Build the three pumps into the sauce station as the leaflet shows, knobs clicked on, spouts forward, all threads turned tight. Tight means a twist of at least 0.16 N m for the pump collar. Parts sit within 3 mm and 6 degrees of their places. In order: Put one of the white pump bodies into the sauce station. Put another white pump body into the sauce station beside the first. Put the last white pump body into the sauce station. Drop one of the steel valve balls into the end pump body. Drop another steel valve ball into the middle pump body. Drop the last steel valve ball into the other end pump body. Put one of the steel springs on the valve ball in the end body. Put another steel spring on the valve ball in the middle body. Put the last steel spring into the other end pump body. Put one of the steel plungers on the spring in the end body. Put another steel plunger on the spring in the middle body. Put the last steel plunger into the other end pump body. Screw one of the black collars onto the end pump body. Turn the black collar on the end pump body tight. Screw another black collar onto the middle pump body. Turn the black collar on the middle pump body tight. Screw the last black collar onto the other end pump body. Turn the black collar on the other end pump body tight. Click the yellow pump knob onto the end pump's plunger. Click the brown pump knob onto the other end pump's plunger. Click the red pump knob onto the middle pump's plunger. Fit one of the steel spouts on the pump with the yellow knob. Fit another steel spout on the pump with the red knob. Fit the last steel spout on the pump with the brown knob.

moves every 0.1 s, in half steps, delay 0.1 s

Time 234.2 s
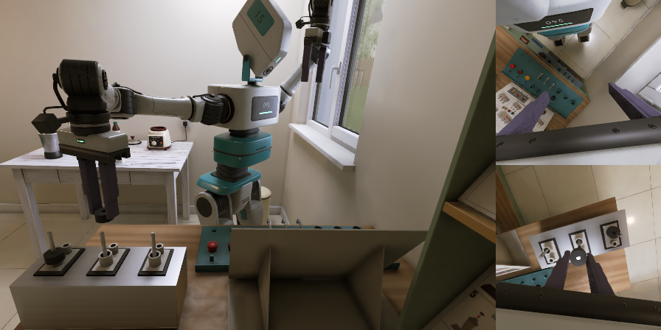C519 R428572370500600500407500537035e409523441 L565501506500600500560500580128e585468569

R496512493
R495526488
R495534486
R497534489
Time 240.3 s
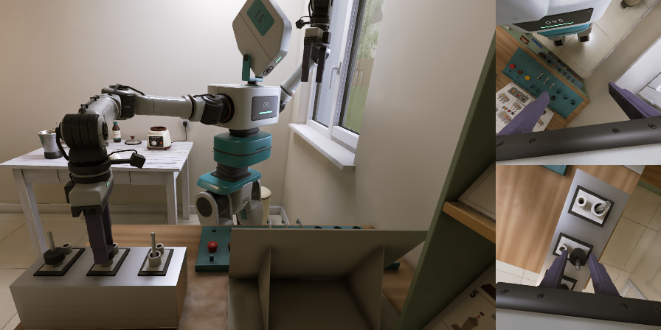C519 R427595367500600500538500407045e409522440 L565501505500600500560500580128e585468569

R500500500500392500500
R500500500500392500500
R500500500500392502500
R502500500500392502500
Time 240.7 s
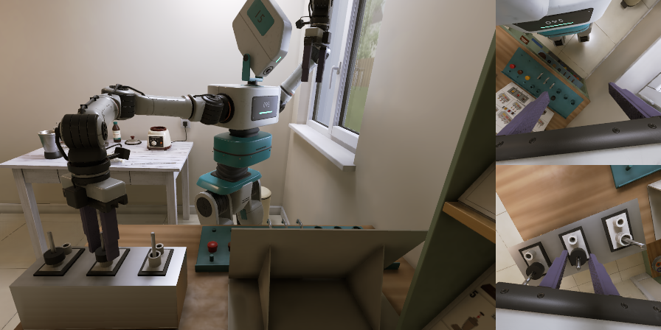C519 R427595367500600500593500464045e410522440 L565501505500600500560500580128e585468569

R500500500500392500500e500506498
R500500500500392500500
R500500500500392500500
R500498500500392500500
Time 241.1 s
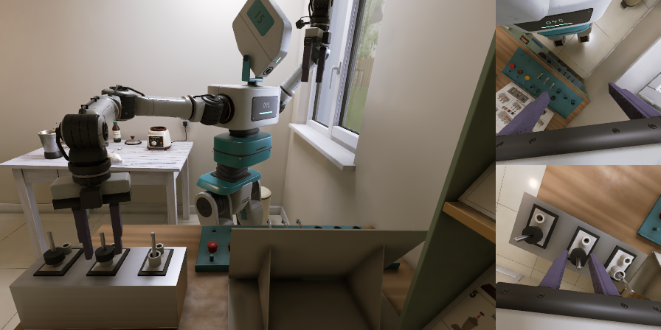C519 R427595367500600500590500543045e409523440 L565501505500600500560500580128e585469569

R500500500500392500500
R502500500500392500500
R500500500500392502500
R500500500500392502500e497508503
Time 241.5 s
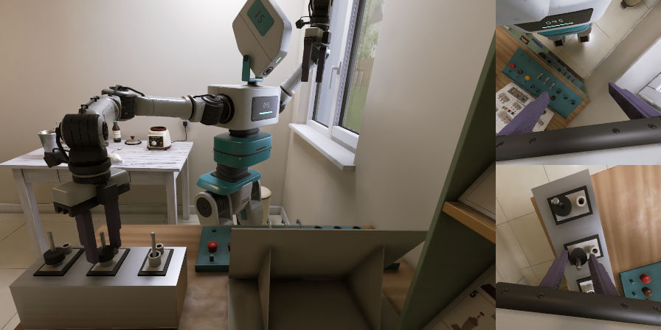C519 R427595367500600500530500595045e410523440 L565501505500600500560500580128e584468569

R500500502500392500500
R500500500500392498500
R498500500500392500500
R500500500500392500500
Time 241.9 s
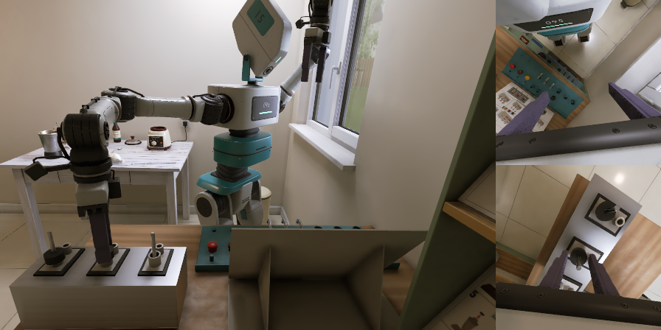C519 R427595368500600500451500587045e409524440 L565501506500600500560500580128e585468569

R500500502500400500500
R500500500500438500500
R500500500500478500500
hold
